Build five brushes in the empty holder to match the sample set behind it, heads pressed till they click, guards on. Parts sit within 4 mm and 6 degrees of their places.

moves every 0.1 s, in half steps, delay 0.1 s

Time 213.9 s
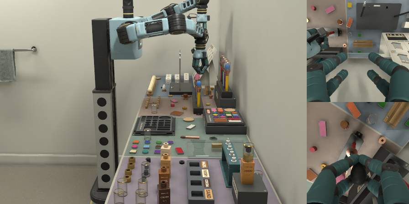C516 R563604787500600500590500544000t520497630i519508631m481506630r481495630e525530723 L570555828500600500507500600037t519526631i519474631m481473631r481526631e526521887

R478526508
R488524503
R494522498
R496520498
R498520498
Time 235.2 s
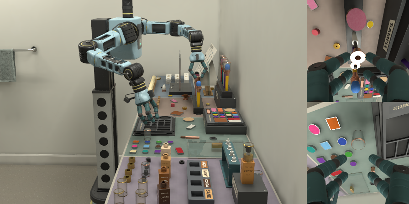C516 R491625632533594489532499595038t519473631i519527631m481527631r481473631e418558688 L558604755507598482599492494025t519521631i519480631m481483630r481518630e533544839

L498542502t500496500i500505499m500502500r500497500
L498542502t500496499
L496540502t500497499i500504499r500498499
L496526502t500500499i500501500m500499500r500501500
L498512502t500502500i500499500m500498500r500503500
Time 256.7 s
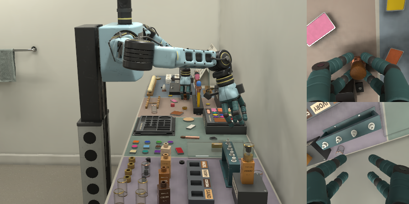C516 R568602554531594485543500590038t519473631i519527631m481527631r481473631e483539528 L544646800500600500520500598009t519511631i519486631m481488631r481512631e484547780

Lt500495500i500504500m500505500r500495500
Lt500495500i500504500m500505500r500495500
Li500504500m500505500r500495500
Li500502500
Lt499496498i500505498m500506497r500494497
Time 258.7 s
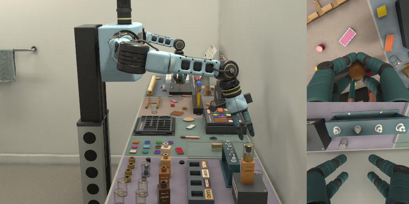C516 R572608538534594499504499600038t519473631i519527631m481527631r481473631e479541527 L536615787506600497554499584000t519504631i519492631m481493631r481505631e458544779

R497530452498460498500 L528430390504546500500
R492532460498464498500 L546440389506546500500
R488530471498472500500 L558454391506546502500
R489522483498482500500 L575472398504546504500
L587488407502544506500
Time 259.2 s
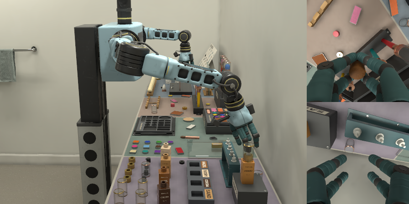C516 R571614531533594507481500598038t519473631i519527631m481527631r481473631e479542526 L544603766505600500577496564000t519504631i519492631m481493631r481505631e464544780

L586506429500538508500
R498500500 L576518452500530508500
L547518473
L521510489500508502500
hold
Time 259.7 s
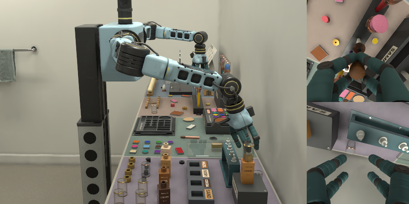C516 R571615530533594507479500598038t519473631i519527631m481527631r481473631e478542526 L560605754499600501590500544000t519504631i519492631m481493631r481505631e487542779

hold
hold
hold
hold
hold
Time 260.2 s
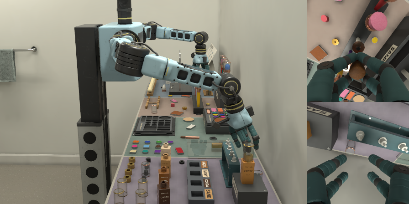C516 R571615530533594507479500598038t519473631i519527631m481527631r481473631e478542526 L560605753500600501590500544000t519504631i519492631m481493631r481505631e489542779

R498498502 L498500504
hold
hold
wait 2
L487504521498500498500t499487493i500518491m500521489r500481490
L478508539t499480488i500528483m500530481r500472482
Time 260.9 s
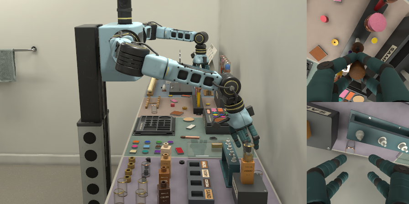C516 R571615530533594507479500598038t519473631i519527631m481527631r481473631e478542526 L560606754500600501590500544000t519504631i519492631m481493631r481505631e488543779

R498498500 L478514537t499479487i500529481m500531479r500471480
L487518523m500531479
L496520506
L500520500
L498520500
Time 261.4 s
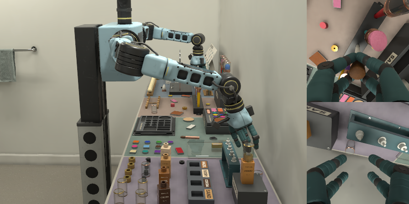C516 R571615530533594507479500598038t519473631i519527631m481527631r481473631e479542526 L558609759500600499590500544000t520503630i519493631m481494631r481504630e484543780

L496522500t498484490
L496526502
L498528502t498485491
L500528502
L500526502
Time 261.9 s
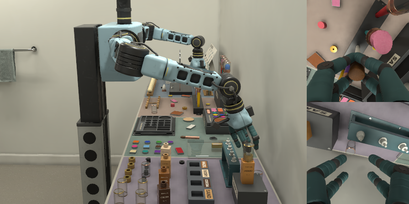C516 R570615530533594507479500598038t519473631i519527631m481527631r481473631e479542527 L558612759501600500590499544000t520499628i519492631m481495631r481504630e485543780

hold
R500498506500500500500 L498524506
L498512506
L498502506t498486492
L498500506
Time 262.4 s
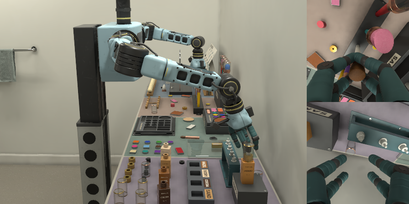C516 R570615530534594507479500598038t519473631i519527631m481527631r481473631e479542526 L558612759501600500590499544000t520498628i519492631m481495630r481504630e485543780

L498500504
hold
Li500531480
R498498500
hold
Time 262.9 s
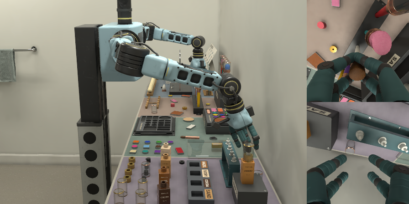C516 R571615530533594507479500598038t519473631i519527631m481527631r481473631e478542526 L558612759500600499590500544000t520498628i519492631m481495631r481504630e485543780

L498500500
L498496500
Lt499489494i500527483m500526483r500475484
Lt499502499i500513492m500511493r500490493
Lt499517503i500495498m500493499r500509499
L498498500t499522504i500488500m500486501r500515501
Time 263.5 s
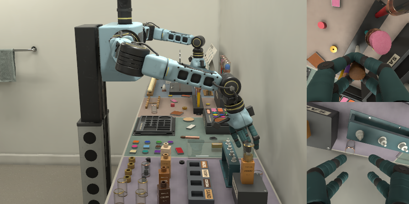C516 R571615530533594507479500598038t519473631i519527631m481527631r481473631e479542526 L558611759500600500590500544000t520499627i519492631m481494631r481505630e485543780

Lt499520503i500485501m500486501r500514501
Lt499515502i500490501r500513501
Lt499506500r500506500
Lt499500500r500502500
hold
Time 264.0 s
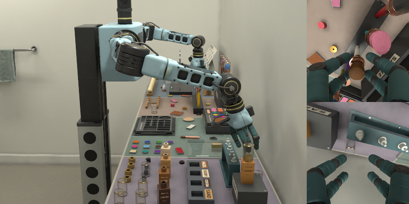C516 R571615530533594507479500598038t519473631i519527631m481527631r481473631e479542526 L558611759500600500590500544027t519523631i519480631m481480631r481521631e485543780

Lr500499500
hold
hold
hold
hold
R518504495500492500500 L498464500t500502500i500498500m500498500r500502500
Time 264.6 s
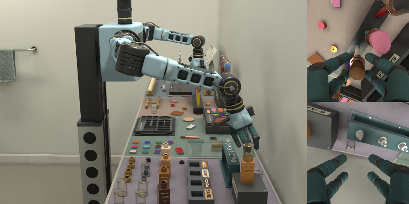C516 R571615530533594507479500598038t519473631i519527631m481527631r481473631e479542526 L558611759500600500590500544025t518520631i519480631m481480631r481520631e485543780

R538512490500482500500 L496430500500498500500
R551526487500474500500 L490410501500484500500
R551538487500470500500 L480414501500470500500
R544546490500472498500 L466434502500460500500
R534542492500478498500 L454458504500456500500
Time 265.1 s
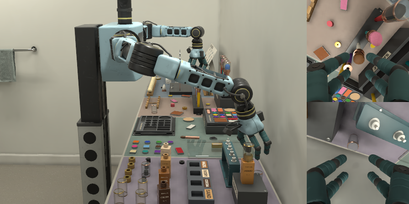C516 R579620528531594513464499593038t519473631i519527631m481527631r481473631e488543529 L556597759501600500585499553028t518522631i519478631m481478631r481522631e482542780

R520528495500486498500 L446486509498454500500
L443506515498452502500e448510503
R502504500e510498505 L445524519498452502500e448512499
L449536523500452500500e452512497
L455546526500454500500e454508496
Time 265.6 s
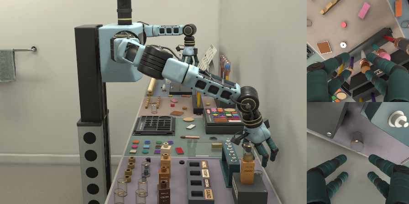C516 R583625527531594516456499590038t519473631i519527631m481527631r481473631e496546532 L545596762501600500561500579029t518522631i519478631m481478631r481522631e471543781

L460556532500454500500
L468562536500454500500
R498498502 L474568539500454500500
L484574543500454502500
L494576546500454502500
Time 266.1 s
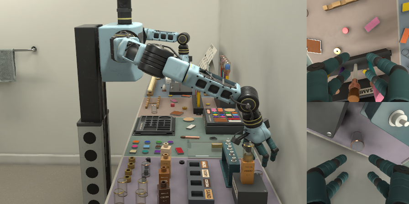C516 R583625528531594515456499590038t519473631i519527631m481527631r481473631e496545532 L538609769501600500530500595029t518522631i519478631m481478631r481522631e462544780

L504574544500460502500
L510566538502468500500
L507542524502480500500
L503520510
hold
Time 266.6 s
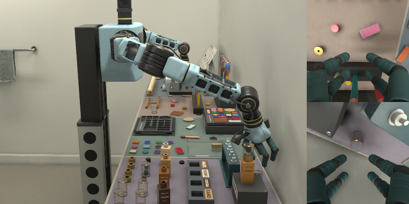C516 R583625528531594515456500590038t519473631i519527631m481527631r481473631e496545532 L539623777499600500506500600029t518522631i519478631m481478631r481522631e467544781

hold
hold
hold
R498524498498500500500
R500548498
R498562498
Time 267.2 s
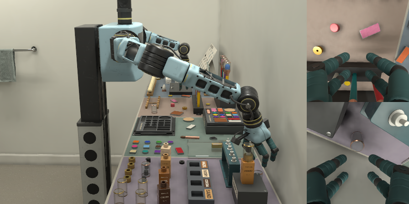C516 R583626528531594515456500590038t519473631i519527631m481527631r481473631e497545532 L539623777500600500506500600029t518522631i519478631m481478631r481522631e467544781

R500556498
R498538498
hold
hold
Rt500506499i500496500m500495500r500505500
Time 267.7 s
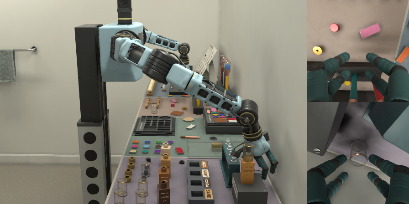C516 R583636527531594515456500590038t519473631i519527631m481527631r481473631e500550535 L539623777500600500506500600029t518522631i519478631m481478631r481522631e467544781

hold
Rt500505500i500496500
Rt500501500
Rt500505499i500491498m500491498r500509498
Rt500510497i500484495m500485495r500515495
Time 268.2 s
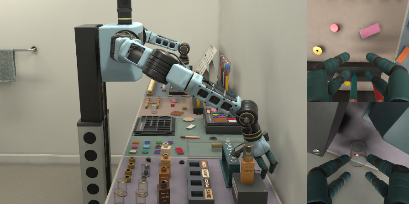C516 R583637527531594515457500590030t519478631i519524631m481522631r481478631e500550535 L539623777500600500506500600029t518522631i519478631m481478631r481522631e467544781

Rt500511496i500483494m500484494r500516494
Rt500510497i500486496m500491497r500509497
Rt500507498i500490497m500500501r500500501
Rt500505499i500492498m500506503r500494503
Rt500504500i500494499m500507503r500493503
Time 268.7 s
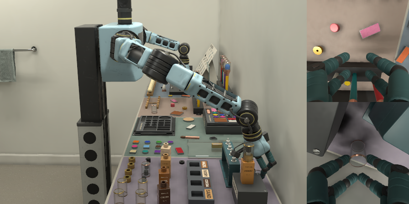C516 R583637527531594515457500590026t519479630i519522631m481509627r481491627e500550535 L539623777500600500506500600029t518522631i519478631m481478631r481522631e467544781

Rt500503500i500495499m500507502r500493502
Rt500503500i500496500m500506502r500494502
R498482500t500502499i500497499m500505501r500495501
R498450500
R496428506i500497499
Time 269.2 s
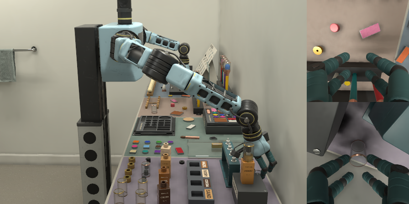C516 R583635527531594514457500590028t519479631i519523631m481517630r481483630e499549534 L539623777500600500506500600029t518522631i519478631m481478631r481522631e467544781

R495426514500500498500t500501500m500502501r500498501
R490434537e469468484
R486440567502500496500e467472482
R483444595e463474488
R480446613502500496500e471480490
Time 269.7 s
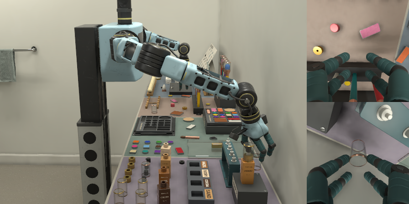C516 R582621535532594514457501590029t519478631i519523631m481520631r481480631e491542530 L539623777500600500506500600029t518522631i519478631m481478631r481522631e467544781

R480448621i500498500e484480495
R483450627
R485456629
R487462631502498500500
R489466631
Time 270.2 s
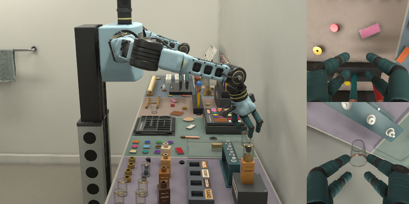C516 R579611558534593514457502590029t519478631i519523631m481520631r481480631e489539529 L539623777500600500506500600029t518522631i519478631m481478631r481522631e467544781

R487470631
R487472631502498502500e554478527
R483476631e558472533
R481480631502496502500
R475486632
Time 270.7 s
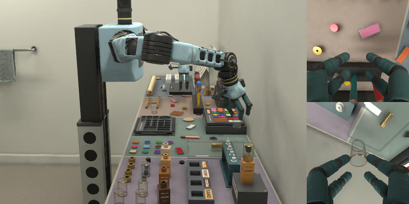C516 R577604587533593515456502590029t519478631i519523631m481520631r481480631e499535534 L539623777500600500506500600029t518522631i519478631m481478631r481522631e467544781

R474488622
R472492606
R476494575502498500500
R484498541
L498498498
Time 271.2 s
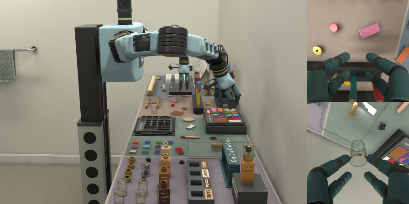C516 R572602612533593515455501589029t519478631i519523631m481520631r481480631e511531543 L539623777500600500506500600029t518522631i519478631m481478631r481522631e467544781

hold
hold
R498498498
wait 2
R498498496
hold
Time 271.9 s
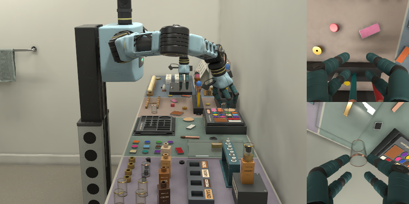C516 R571602614533593516454500589029t519478631i519523631m481520631r481480631e511531543 L539623777500600500506500600029t518522631i519478631m481478631r481522631e467544781

hold
hold
hold
B494504499
B485511499
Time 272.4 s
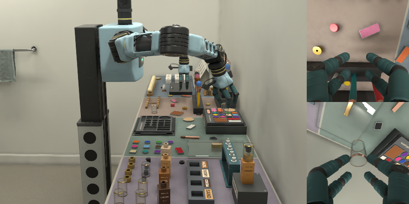C516 R571602613532593516454500589029t519478631i519523631m481520631r481480631e511531543 L539623777499600500506500600029t518522631i519478631m481478631r481522631e467544781

B474519498
B465526498
B457531497
B452535496
B450537496
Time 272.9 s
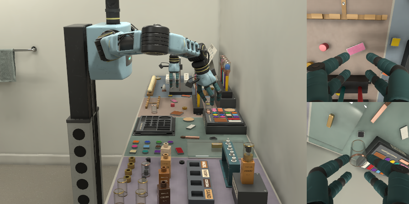C516 R553602626533593516455500589029t519478631i519523631m481520631r481480631e496531554 L523623790500600500506500600029t518522631i519478631m481478631r481522631e452544792

B450537496
B452535497
B456531497
B463527497
B472521498
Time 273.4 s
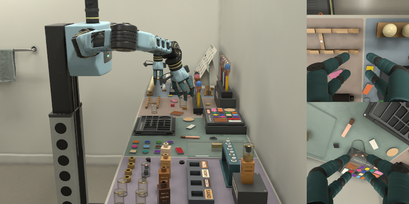C516 R528602645533593515456501590029t519478631i519523631m481520631r481480631e469531574 L500623810500600500508500600029t518522631i519478631m481478631r481522631e430544813

B482514499
B492506499
B499507500
B501516500
B501529500
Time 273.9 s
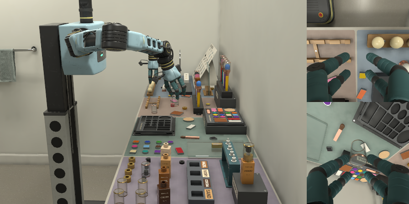C516 R523602651533593516457500590029t519478631i519523631m481520631r481480631e461531584 L495622816500600501508499600029t518522631i519478631m481478631r481522631e423544823

B500541500
B500549500
B500553500
B501553500
B501549500
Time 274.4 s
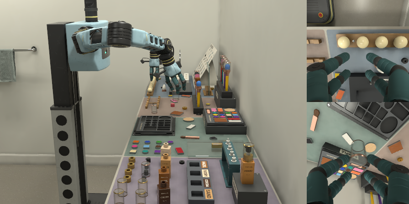C516 R524602676533593515457501590029t519478631i519523631m481520631r481480631e463531604 L497623841500600500508500600029t518522631i519478631m481478631r481522631e424544842

B500541500
B500531500
B500519500
hold
hold
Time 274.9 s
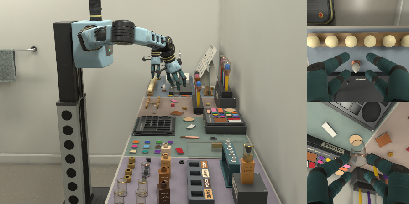C516 R526602694533593515457501590029t519478631i519523631m481520631r481480631e464532624 L499624859500600500508500600029t518522631i519478631m481478631r481522631e426544862

hold
hold
hold
hold
hold
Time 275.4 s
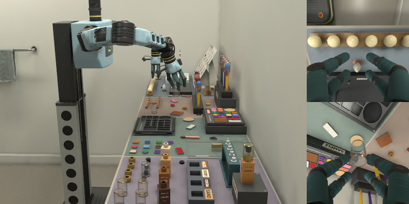C516 R526602693533593515457500590029t519478631i519523631m481520631r481480631e464531624 L499623858500600500508500600029t518522631i519478631m481478631r481522631e426544862

hold
hold
R515490517 L532506493
R533480541 L566514493
R553472564 L586524491
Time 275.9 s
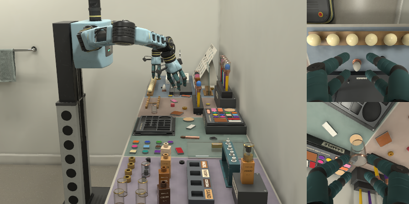C516 R528600695533593515457500590029t519478631i519523631m481520631r481480631e467531627 L503624857500600500508500600029t518522631i519478631m481478631r481522631e431544863

R564470575500500502500 L582526491500498498500
R569466581 L554518494
R567462581e557490586
R565460581502498500500e551490590
R564462579 L496498498
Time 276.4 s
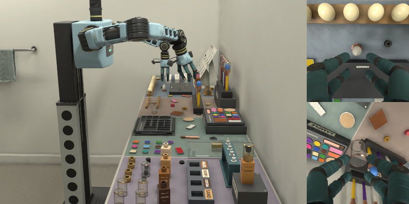C516 R543594712531594515456500590029t519478631i519523631m481520631r481480631e480529644 L514628856500600500507500600029t518522631i519478631m481478631r481522631e442545861

R558468570502500500500
R546476554502500500500
R529484534
hold
hold
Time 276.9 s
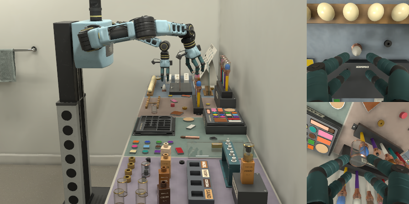C516 R553589724530594516456499590029t519478631i519523631m481520631r481480631e485529656 L514628856500600500507500600029t518522631i519478631m481478631r481522631e442545861

hold
hold
hold
hold
hold
R498498496 L498496496
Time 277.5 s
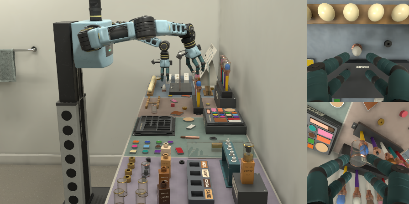C516 R553589724531594516456499590029t519478631i519523631m481520631r481480631e486529657 L514628856500600500507500600029t518522631i519478631m481478631r481522631e442545861

hold
R500500496
hold
R498500498
hold
